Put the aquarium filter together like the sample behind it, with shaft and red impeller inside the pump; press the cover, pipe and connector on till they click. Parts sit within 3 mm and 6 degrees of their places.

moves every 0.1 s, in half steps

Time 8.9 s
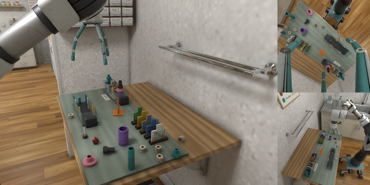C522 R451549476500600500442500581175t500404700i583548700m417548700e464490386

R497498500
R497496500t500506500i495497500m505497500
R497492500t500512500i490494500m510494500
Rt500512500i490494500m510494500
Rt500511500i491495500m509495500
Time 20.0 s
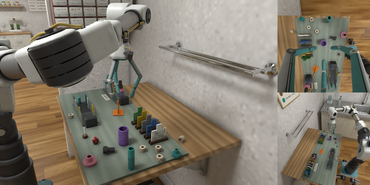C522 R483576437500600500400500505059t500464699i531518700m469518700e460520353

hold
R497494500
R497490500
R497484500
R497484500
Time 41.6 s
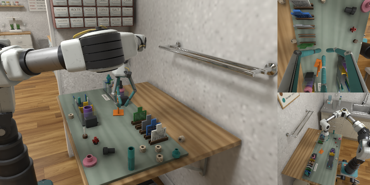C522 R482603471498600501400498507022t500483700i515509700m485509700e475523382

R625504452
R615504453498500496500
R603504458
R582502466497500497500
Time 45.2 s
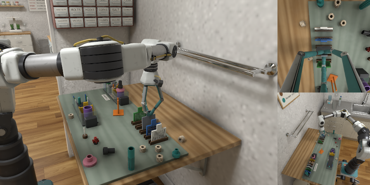C522 R511607460500600500400500506002t500494699i505502699m490506700e475528379

R459394522e493454505
R431398537e495450512
R405420551
R387446562
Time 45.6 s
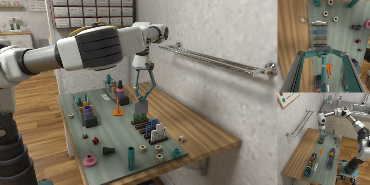C522 R500592466500600500400500506002t500494699i505502699m490506700e474520380

R374466567
R370480569
R369484570
R370486571
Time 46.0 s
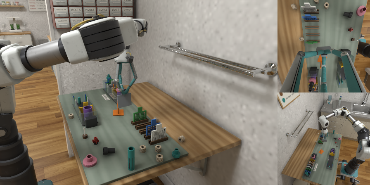C522 R480588477500600500400500506002t500494699i505502699m490506700e475516388

R369484573e503474571
R368486572e501470574
R369486570
R369486570
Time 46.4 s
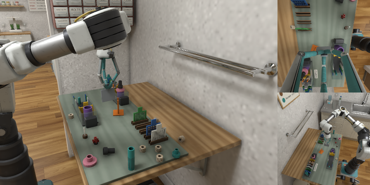C522 R459586489500600500400500506002t500494699i505502699m490506700e475511400

R369486570
R369486570
R370486569t500507497m514490494
R376488568
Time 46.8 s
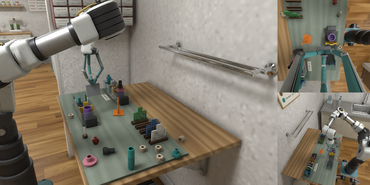C522 R438584500500600500400500506002t500494699i505501699m490505700e473506417

R388500561
R406520550
R434536534
R460546520e496512534
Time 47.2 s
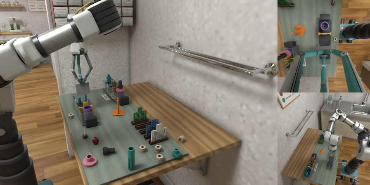C522 R424588508500600499400500506002t500494699i505501699m490505700e469504432

R481542509e498512520
R492528503e500510508
R496516502e503510503
Re504508498
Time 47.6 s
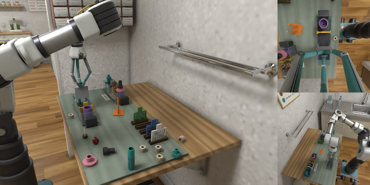C522 R422593509500600500400500506002t500494699i505501699m490505700e469506435

hold
hold
R497498500
Rt500507498i489494495m514492494
hold
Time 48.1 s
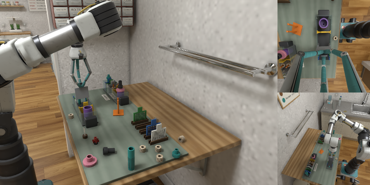C522 R422593509500600500400500506002t500494699i505501699m490505700e469506435

hold
R497500500
R497502500503502500500
R499506499506504503500
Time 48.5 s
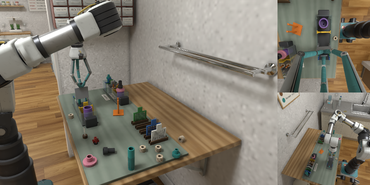C522 R422593509500600500400500506002t500493699i505501699m491505700e469506435

R498508496509504505500
R500514494509504508500
R500518497507504507500
R499524499
